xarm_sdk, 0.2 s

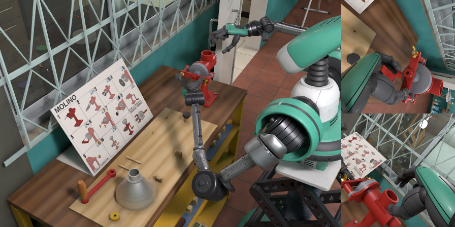R 517 -178 284, 46 39 -80, 61 52 60, 50, tips 15 15 124, 24 79 125, 6 80 125, -10 40 66, -21 39 59. L 519 -16 182, 13 -99 0, -70 -9 71, 45, tips 18 -19 124, 23 -79 126, 7 -79 125, -10 -40 66, -22 -39 60. Base. Camera -166 1081 1024, 47 -63 -62, -80 -60 0
right.set_servo_cartesian([516.9, -177.6, 283.9, 142.8, 0.1, 130.4])
right.set_gripper_position(441)
right.move_thumb(15.1, 14.5, 123.9)
right.move_index(23.6, 79.0, 125.1)
right.move_middle(6.2, 79.6, 124.8)
right.move_ring(-9.9, 40.3, 66.4)
right.move_little(-21.3, 39.2, 59.2)
left.set_servo_cartesian([519.1, -15.7, 182.0, 90.0, -45.0, 7.4])
left.set_gripper_position(394)
left.move_thumb(18.0, -19.3, 123.9)
left.move_index(23.4, -78.8, 125.5)
left.move_middle(6.7, -78.9, 125.2)
left.move_ring(-9.6, -40.1, 65.9)
left.move_little(-21.5, -39.4, 59.6)
base.move(0.0, 0.0, 0.0)

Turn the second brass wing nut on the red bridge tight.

right.set_servo_cartesian([516.5, -177.7, 283.9, 142.8, 0.1, 130.4])
right.set_gripper_position(443)
right.move_thumb(15.3, 14.2, 124.0)
right.move_index(23.6, 79.3, 125.1)
right.move_middle(6.2, 79.8, 124.9)
right.move_ring(-9.9, 40.4, 66.6)
right.move_little(-21.1, 39.2, 59.0)
left.set_servo_cartesian([504.7, -18.5, 182.3, 90.0, -45.0, 7.3])
left.set_gripper_position(460)
left.move_thumb(17.0, -11.4, 124.4)
left.move_index(23.4, -78.9, 125.5)
left.move_middle(6.6, -79.3, 125.5)
left.move_ring(-9.6, -40.2, 65.8)
left.move_little(-21.1, -39.0, 59.3)
base.move(-0.1, -0.1, 0.0)
